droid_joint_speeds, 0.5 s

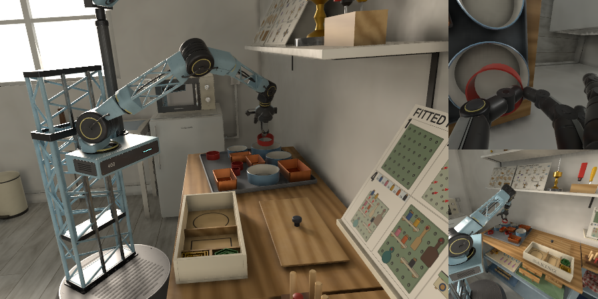R joints -27 57 48 78 -22 48 -57, 471 737 127, -23 34 -91, -52 75 41, 0, tips 0 -12 175, 30 102 173, 0 8 177, -30 102 173. Torso joints 430. Camera 1256 -890 604, -52 80 -30, 85 52 -6

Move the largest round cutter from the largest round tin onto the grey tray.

[0.10, -0.44, -0.08, 0.76, -0.04, -0.26, 0.25, 1.00, 0.000, 0.000, 0.000, 0.000, -0.003, 0.002, 0.000, 0.000, 0.000, 0.000, -0.007, 0.004, 0.000]
